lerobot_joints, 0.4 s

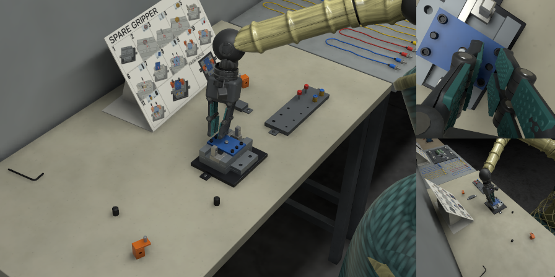R joints 122 48 42 94 -51 -64 -82, 768 -309 89, -9 27 -96, 95 31 0, 17. Torso joints 613. Base. Camera -110 747 1164, 51 -59 -63, -75 -66 0
{"j1.pos": 122.2, "j2.pos": 47.6, "j3.pos": 42.2, "j4.pos": 94.4, "j5.pos": -50.9, "j6.pos": -63.8, "j7.pos": -81.9, "grip.pos": 15, "t1.pos": 613.3, "forward.pos": 0.0, "left.pos": 0.0, "turn_left.pos": 0.0}

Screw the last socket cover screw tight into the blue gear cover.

{"j1.pos": 118.0, "j2.pos": 45.4, "j3.pos": 47.1, "j4.pos": 90.4, "j5.pos": -53.7, "j6.pos": -76.6, "j7.pos": -118.6, "grip.pos": 0, "t1.pos": 612.2, "forward.pos": 0.0, "left.pos": 0.0, "turn_left.pos": 0.0}
